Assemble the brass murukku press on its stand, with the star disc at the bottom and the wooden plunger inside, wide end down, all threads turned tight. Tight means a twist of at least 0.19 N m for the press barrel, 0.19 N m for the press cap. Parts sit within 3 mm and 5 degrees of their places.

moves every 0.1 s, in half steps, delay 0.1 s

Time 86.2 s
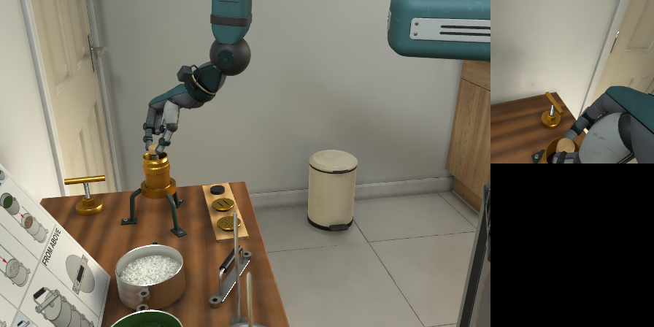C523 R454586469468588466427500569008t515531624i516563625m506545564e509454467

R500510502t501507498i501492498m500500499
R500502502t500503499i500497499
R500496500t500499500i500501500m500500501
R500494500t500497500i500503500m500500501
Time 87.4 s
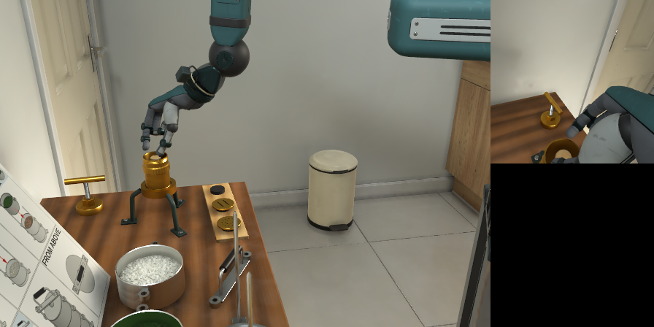C523 R452584471466587465430502571019t515523624i515571625m507544569e509453467

R433504548470538497500
R420524556459548497500m500500502
R418540556457554497500m500500501
R418548554458556499500
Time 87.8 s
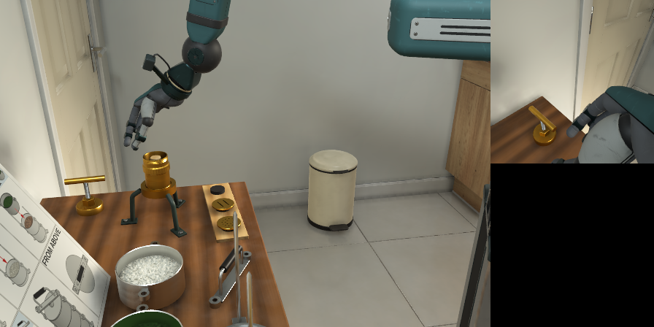C523 R436587480456578455455524586020t515523624i515571625m507543573e508460471

R421554547462550498500
R430554536472538499500
R444548523482524500500
R465534508492512501500
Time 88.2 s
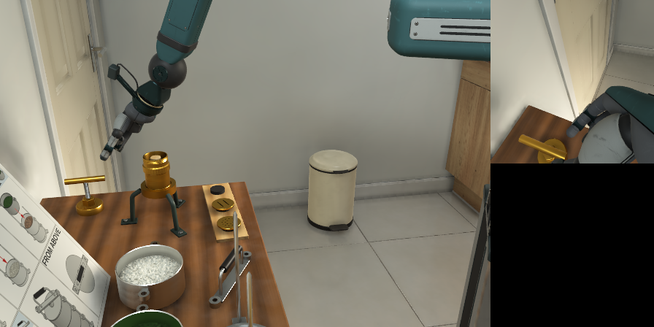C523 R420598487443568453480544588020t515523624i515571625m507543574e505477473

R482520502498504500500
R492508501500500500500
hold
hold
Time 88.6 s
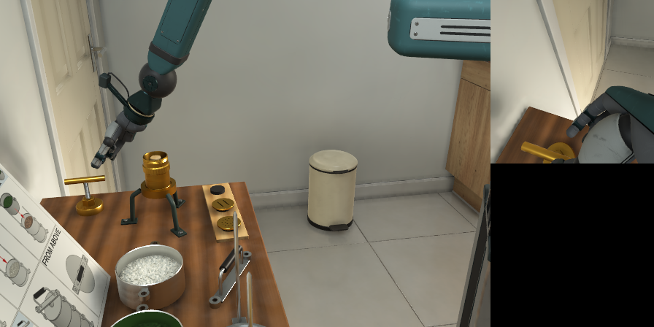C523 R418600487443567453482545587020t515523624i515571625m507543574e504481473

R498504498
R491510495500498500500
R484520488500496500500
R478526482500496500500
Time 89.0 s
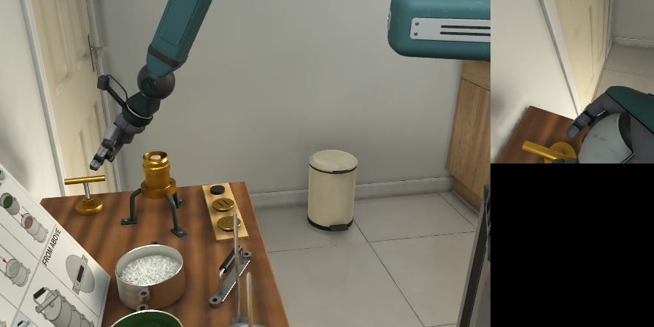C523 R416602485444568453481545587020t515523624i515571625m507543574e504484472

R478524482500496500500
R484520486t501504500i500495500
R489514491500498502500
R493508495t500504500i500495500
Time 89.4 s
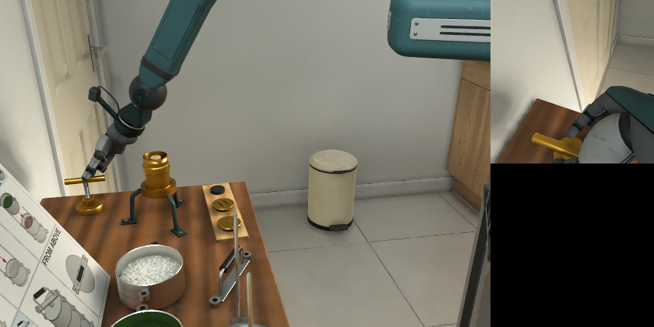C523 R412607482444567451479545587015t515526624i515568625m507543574e504491470

R496504498t500503500i500495500
Rt500503500i500495500
R500500500t500503500i500495500
Rt499504500i500495500
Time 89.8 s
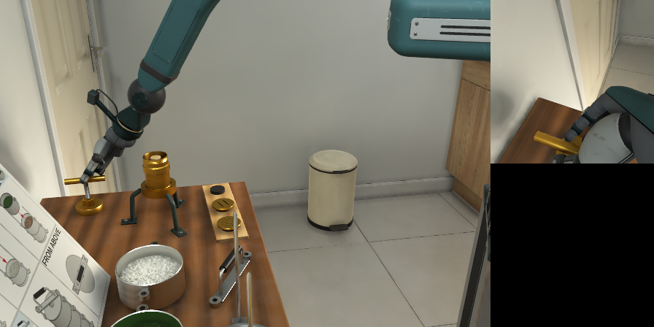C523 R412607482444567451478545587009t515529624i516562626m507543574e504492470

Rt500504500i501495500
Rt500504500i501494500
Rt500504500i500499499
Rt500504500
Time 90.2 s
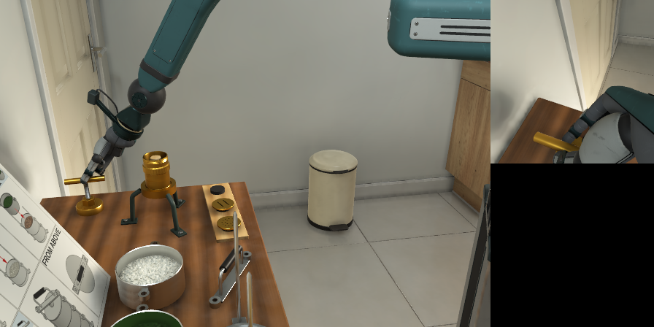C523 R412607482444567451478545587003t515533624i516559626m507543574e504492470

Rt500503499i501493498
Rt501509497i502486496m500500498
Rt501515494i503480493m500500497
Rt502517494m500500497
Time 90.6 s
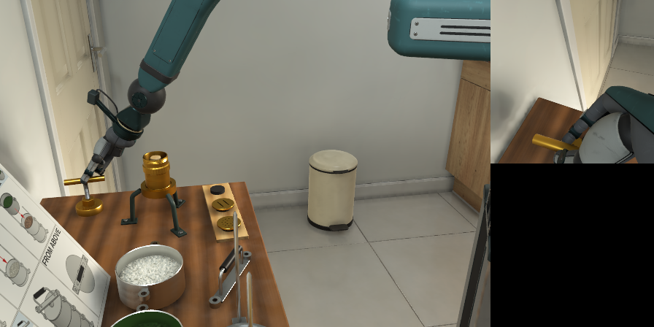C523 R412607482444567451478545587001t515534624i516556625m507544572e504492470

R500496500t502518494i503482493m500500497
R502486500m500500497
R502470500m500500497
R504440500m500500497
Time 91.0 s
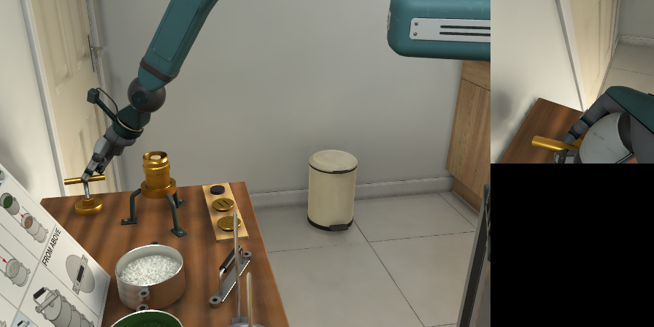C523 R412604482444567451478545587001t514535624i516557626m507544568e504489470

R510414497
R521390493m500500497
R537382490
R554382484500498498500m500500497
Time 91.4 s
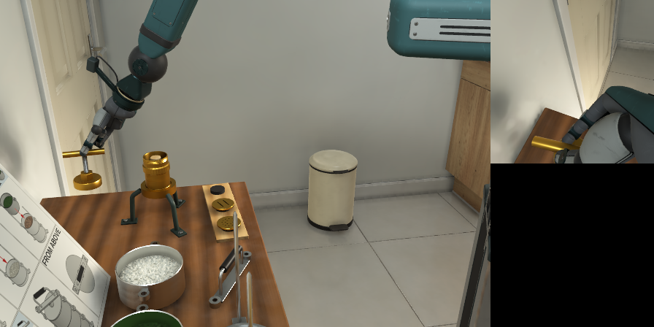C523 R418582481444567451478545587001t514535624i516557626m507544565e505467470

R572392476
R589412470
R603432466m500501499
R607458465
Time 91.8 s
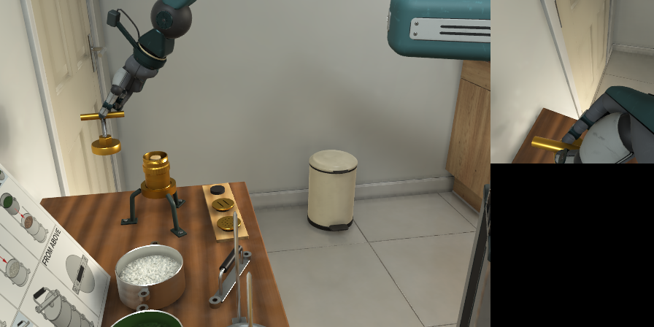C523 R434566476444567451478545587001t514535624i516557626m507544563e514443467

R601480466500498500500
R583502470
R564514477500498498500
R538520483
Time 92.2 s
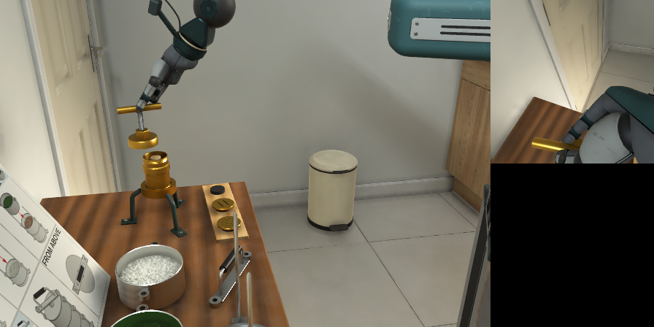C523 R451565471445567451477545586001t514535624i516557626m507545563e518436466

R519518492
hold
hold
R502500498
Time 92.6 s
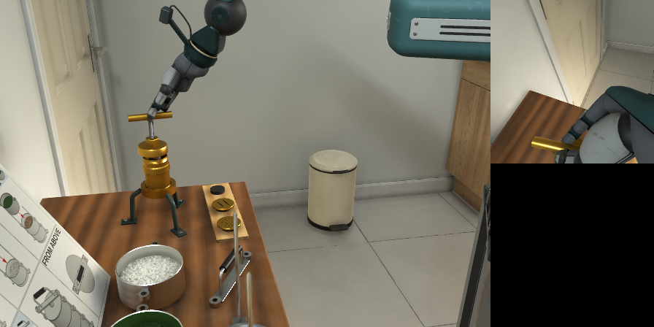C523 R454568470445568450477545586001t514535624i516557626m507545563e518437466

hold
hold
R502500500
R502504500t504517494
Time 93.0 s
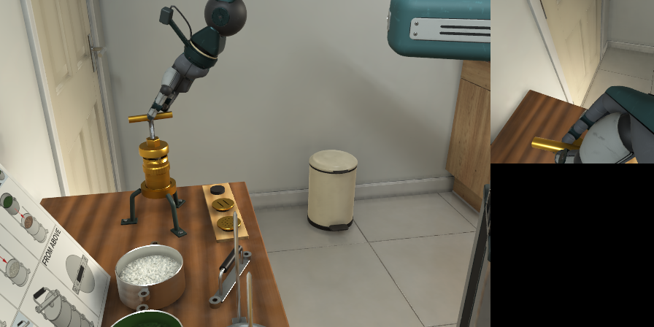C523 R454568470446567450477545586001t514535624i516557626m507545563e517437465

R502506500
R502508500
R502508500
R500510500
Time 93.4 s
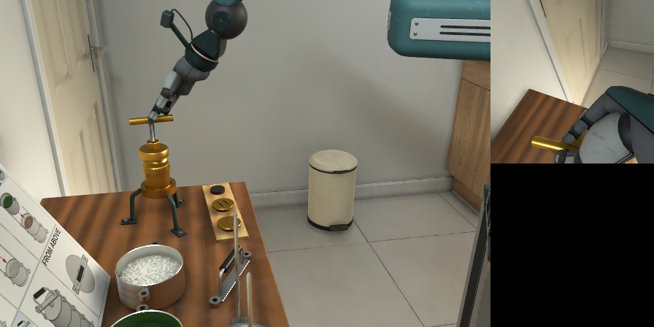C523 R454570470446567450477545586001t515535624i516557626m507545563e516439466

R500508500
R498506500
R498504500
hold
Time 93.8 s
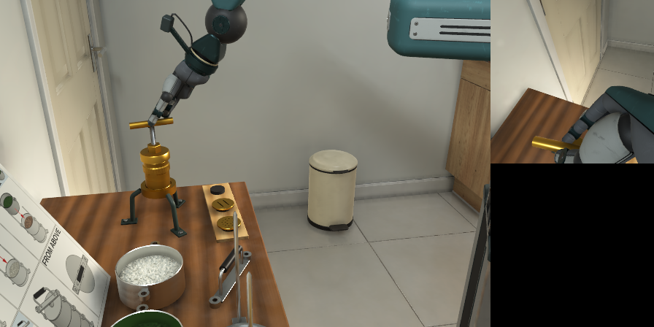C523 R454571470445567450477545586001t515535624i516557626m507545563e516440466

hold
R500498500
hold
hold
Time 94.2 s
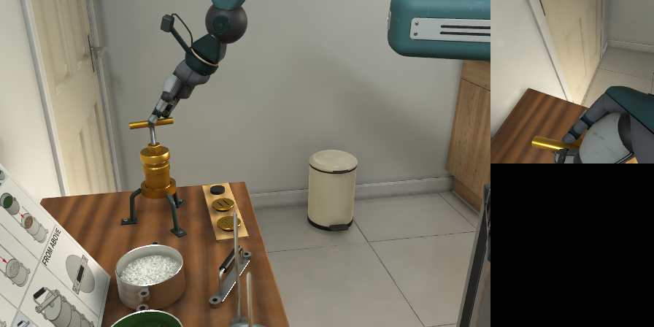C523 R454571470445567450477545586001t515535624i516557626m507545563e516440466

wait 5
R500502498t502511496i502487495
Rt501503499i501496499
R504492502t500499500i500501500
R511482505504496498500t500497500i500503500
R515472510521472492500t500495500i499506499m500500501
R519468510539446485500t500482501i499519499m500501504
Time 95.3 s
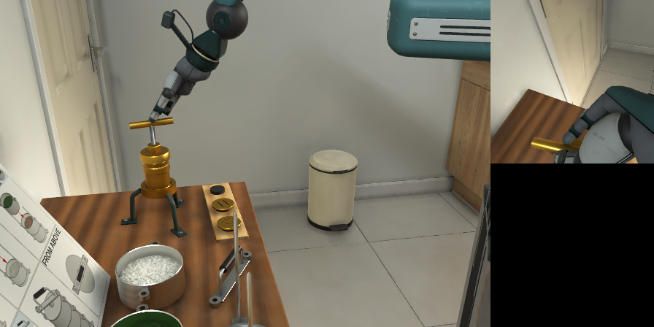C523 R456568471451572451472541587006t515532624i516560626m507545563e518437466

R517470508548428482500t500472500i499529499m500500505
R515476504550422480500t500473500i500528500m500499504
R514480502550420480500m499499505
R516484500548420482500i500506500m499499505
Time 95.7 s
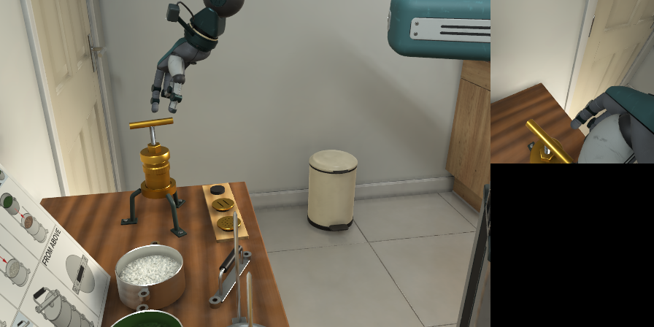C523 R461564473486592463432518571050t515503624i515592626m507544569e523430466

R520490500544422483500i500501500m500499505
R522496497540426483500
R518504498531442486500
R510508497519462492500m500500501
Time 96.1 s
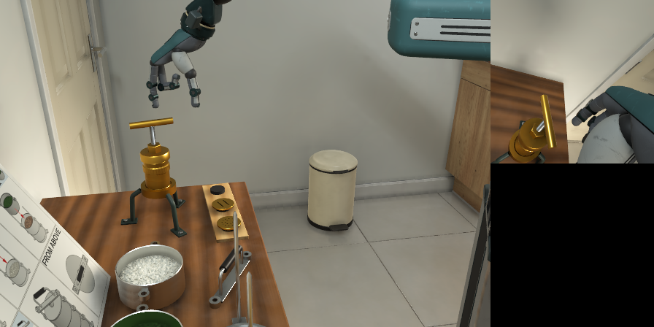C523 R466563474509599489407512533053t515500624i515593625m507543574e525428465

R504506498510482497500
hold
hold
R500500500500500500500
hold
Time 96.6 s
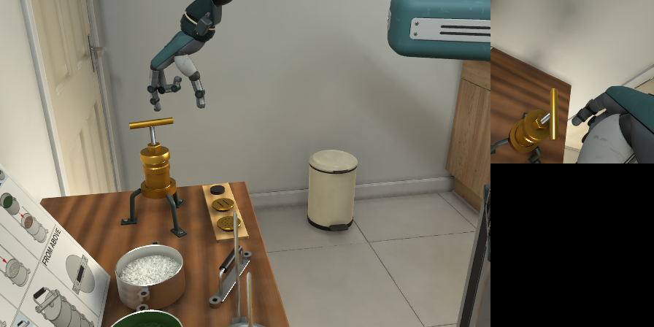C523 R466564474511599494404512526053t515500624i515593625m506543574e525428465

R500502500
R500508500
R502518500
R509530495
R517536490
